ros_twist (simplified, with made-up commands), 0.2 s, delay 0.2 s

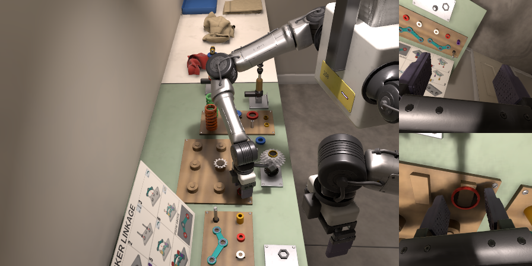R 389 27 30, 0 0 -100, -11 99 0, 54. L 371 498 433, 0 0 -100, 0 100 0, 94. Base. Camera 651 876 1040, -11 -76 -64, -98 19 -6

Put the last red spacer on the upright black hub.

right_twist: {linear: {x: 0.001, y: 0.000, z: -0.007}, angular: {x: 0.00, y: 0.00, z: 0.00}}
right_gripper: {position: 0.054}
left_twist: {linear: {x: 0.000, y: 0.000, z: 0.000}, angular: {x: 0.00, y: 0.00, z: 0.00}}
left_gripper: {position: 0.094}
cmd_vel: {linear: {x: 0.000, y: 0.000}, angular: {z: 0.00}}
